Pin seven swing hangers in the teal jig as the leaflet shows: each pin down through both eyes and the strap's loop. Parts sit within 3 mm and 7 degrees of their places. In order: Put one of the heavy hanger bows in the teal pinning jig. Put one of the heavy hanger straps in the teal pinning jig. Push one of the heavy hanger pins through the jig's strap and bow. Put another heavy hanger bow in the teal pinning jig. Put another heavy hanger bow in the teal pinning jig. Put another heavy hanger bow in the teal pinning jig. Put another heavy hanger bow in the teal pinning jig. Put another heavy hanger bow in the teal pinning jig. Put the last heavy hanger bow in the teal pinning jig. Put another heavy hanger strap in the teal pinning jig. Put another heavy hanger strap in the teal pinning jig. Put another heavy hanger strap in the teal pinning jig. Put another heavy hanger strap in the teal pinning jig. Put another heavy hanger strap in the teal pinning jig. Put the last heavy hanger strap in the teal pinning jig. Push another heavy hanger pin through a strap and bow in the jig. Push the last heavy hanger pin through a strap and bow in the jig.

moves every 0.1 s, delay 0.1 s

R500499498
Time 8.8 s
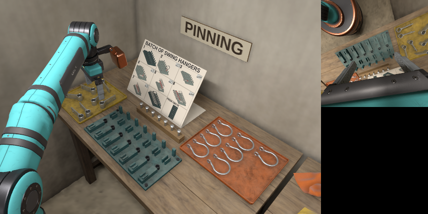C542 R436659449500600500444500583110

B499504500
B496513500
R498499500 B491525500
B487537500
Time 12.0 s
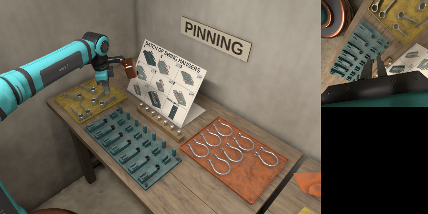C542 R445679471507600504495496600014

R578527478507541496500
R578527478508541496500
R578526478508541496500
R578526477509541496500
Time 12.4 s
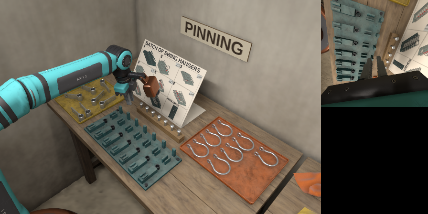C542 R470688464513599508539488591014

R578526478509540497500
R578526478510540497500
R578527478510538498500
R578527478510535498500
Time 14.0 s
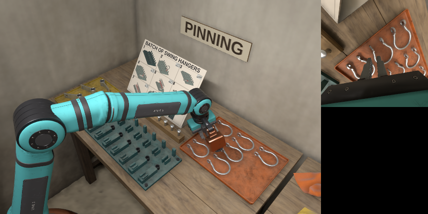C542 R549718443524596514591473533014

hold
hold
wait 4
R498497500
hold
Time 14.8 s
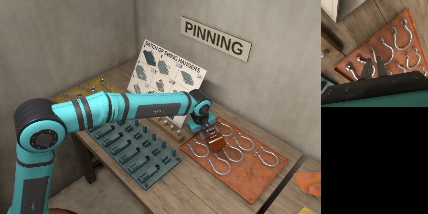C542 R549719443524596513590473533014

hold
hold
hold
R501504500500501499500
R503509500
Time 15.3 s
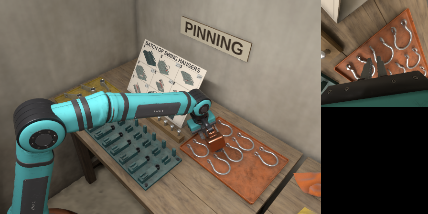C542 R549719444524596513590473533014

R505516501
R506519502
R505518502
R503513502
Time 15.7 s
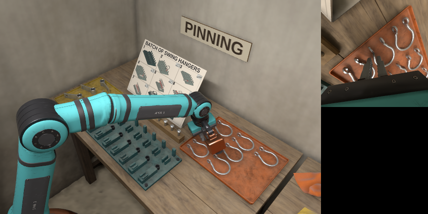C542 R550723444525596513591472532014

hold
R500502500
R499500500500501500486
hold
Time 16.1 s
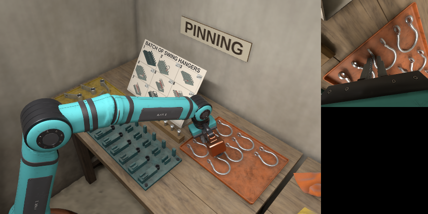C542 R551727444525596513591472532014

hold
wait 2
R499494500
R499487499
R498476499
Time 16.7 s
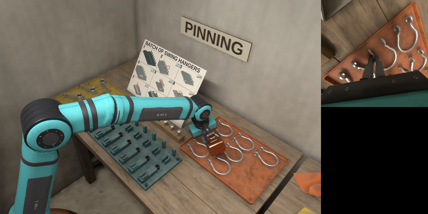C542 R551727444525596513591472531008

R496468497
R493469495
R490476493
R492486495
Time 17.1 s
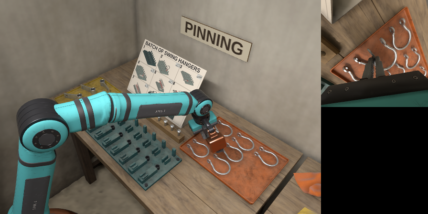C542 R551720444525596513591472531008

R494493497
hold
hold
hold
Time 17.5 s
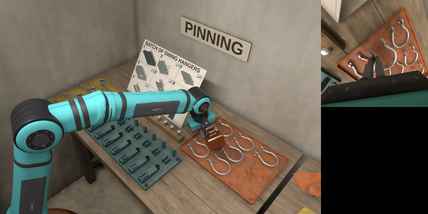C542 R549716442525596513591472531008

R498491499
R495484497500499499500
R487471491497496497500
R478462485492491494500
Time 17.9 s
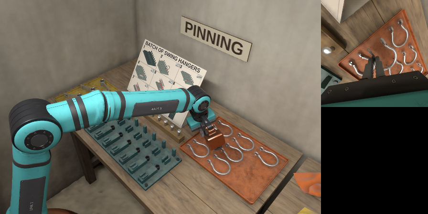C542 R548713442525596513591472532008

R473459481482482489500
R472461481473473485500
R473466481464467483500
R473469482458464483500
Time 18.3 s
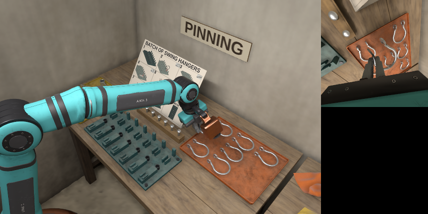C542 R540701436536593500578470556008

R472472480453463485500
R470475479450464488500
R468481478448466491500
R466486477446469493500
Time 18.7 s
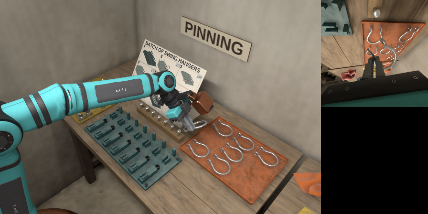C542 R532694431553581477548493587008

R465492476445473496500
R465497476444476499500
R464501475444480501500
R463505475446484502500
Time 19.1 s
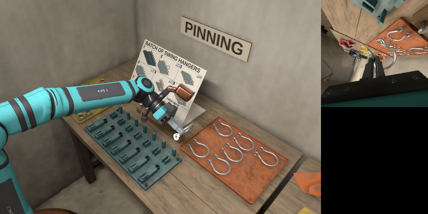C542 R520691422571552452516553583008

R458510472457489502500
R456515471470494502500
R463519475
R475522482
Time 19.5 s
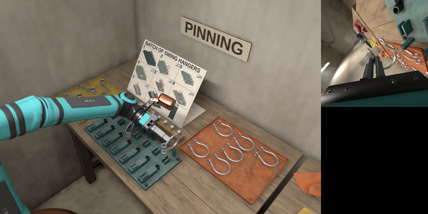C542 R507694413577528443506586551008

R487519491498500500500
R494515495
R498509498
R499505499
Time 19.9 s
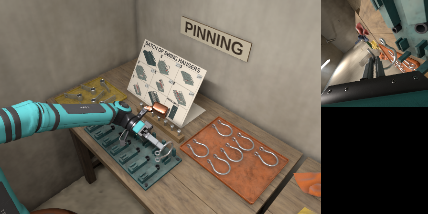C542 R502701410577526442506587548008

hold
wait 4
R500499499
R500499498
hold
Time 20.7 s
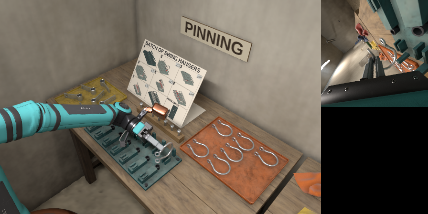C542 R502702410577527442506587548008

hold
hold
R499502499
R499506499500500501500
R499509499
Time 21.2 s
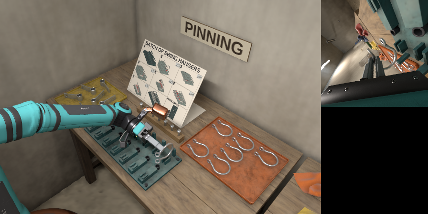C542 R502702410577527442506587548008

R499511499
R499512499
R499512499
R500512499
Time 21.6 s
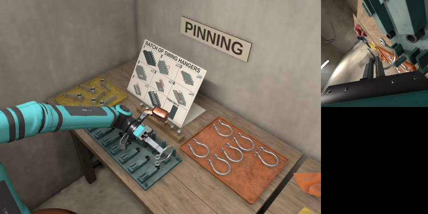C542 R502706410577527442505587548008

R500510500
hold
R499503499
R499500499
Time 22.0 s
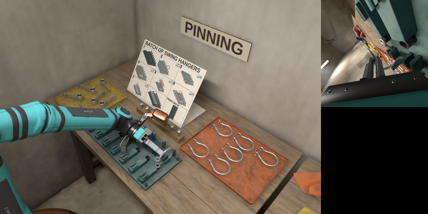C542 R503709410577527442505587548008

hold
hold
R500499499500500500514
R500499499500500500507
hold
